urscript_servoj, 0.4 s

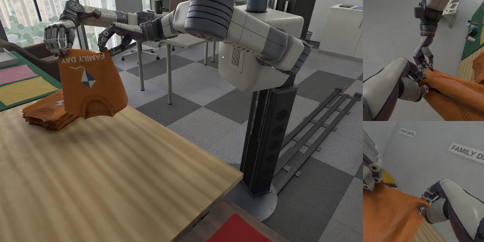R joints 88 31 -69 54 -42 58 127, 716 -98 1116, 12 60 -79, 37 71 60, 4, tips 15 42 122, 21 61 125, 4 61 125, -12 57 122, -27 59 109. L joints 116 11 -106 111 27 -82 78, 588 -67 1117, 76 18 -63, -62 49 -61, 1, tips 17 -43 122, 21 -60 125, 4 -59 125, -12 -55 122, -27 -57 109. Torso joints 632. Base. Camera 651 810 1387, -30 -78 -55, -93 36 0
servoj([1.5372, 0.5463, -1.2117, 0.9386, -0.7406, 1.0160, 2.2149]) # right
rq_move(244) # right
set_thumb([0.015, 0.042, 0.122]) # right
set_index([0.021, 0.061, 0.125]) # right
set_middle([0.004, 0.061, 0.125]) # right
set_ring([-0.012, 0.057, 0.122]) # right
set_little([-0.027, 0.059, 0.109]) # right
servoj([2.0230, 0.1913, -1.8447, 1.9351, 0.4669, -1.4309, 1.3616]) # left
rq_move(253) # left
set_thumb([0.017, -0.043, 0.122]) # left
set_index([0.021, -0.060, 0.125]) # left
set_middle([0.004, -0.059, 0.125]) # left
set_ring([-0.012, -0.055, 0.122]) # left
set_little([-0.027, -0.057, 0.109]) # left
set_torso([0.632])
set_base([0.000, 0.000, 0.0000])

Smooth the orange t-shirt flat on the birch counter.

servoj([1.4999, 0.5666, -1.1792, 0.9474, -0.7101, 0.9654, 2.2101]) # right
rq_move(255) # right
set_thumb([0.017, 0.051, 0.119]) # right
set_index([0.021, 0.054, 0.122]) # right
set_middle([0.004, 0.057, 0.124]) # right
servoj([2.0255, 0.1779, -1.8914, 1.9257, 0.3890, -1.4016, 1.3255]) # left
rq_move(255) # left
set_thumb([0.016, -0.052, 0.118]) # left
set_index([0.020, -0.051, 0.122]) # left
set_middle([0.004, -0.056, 0.123]) # left
set_ring([-0.012, -0.055, 0.121]) # left
set_little([-0.027, -0.056, 0.109]) # left
set_base([0.000, 0.000, 0.0001])
